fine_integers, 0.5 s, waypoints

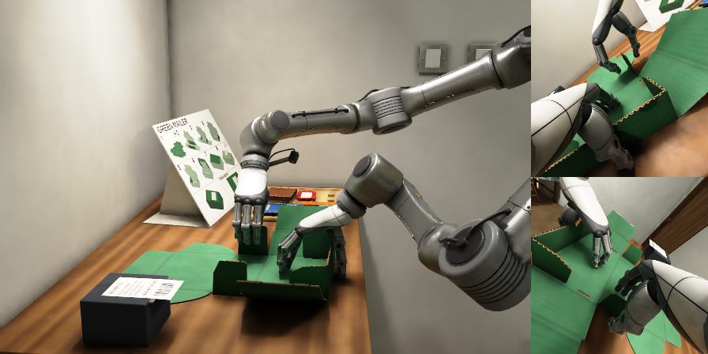R 717 -113 51, 0 1 -100, 7 100 1, 51, tips 13 17 134, 25 84 135, 6 84 135, -12 85 131. L 581 -16 16, 4 0 -100, -100 4 -4, 101, tips 9 5 133, 25 -110 136, 7 -113 135, -11 -114 131. Base. Camera 538 1118 463, 12 -97 -22, -99 -13 -1
71668,-11292,5082,1121,31361,82,5096,1306,1677,13369,2481,8364,13547,625,8423,13542,-1150,8504,13134,58092,-1634,1575,-21533,22472,-397,10089,948,540,13338,2500,-11042,13551,661,-11295,13524,-1101,-11358,13106,0,0,0

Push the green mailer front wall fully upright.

71866,-11267,5082,1126,31378,77,3560,1459,2299,13466,2479,7373,13547,622,7434,13541,-1146,7518,13137,57975,-1609,758,-21636,22731,-14,10160,895,586,13397,2509,-11234,13546,679,-11370,13654,-1097,-11341,13083,1,4,3
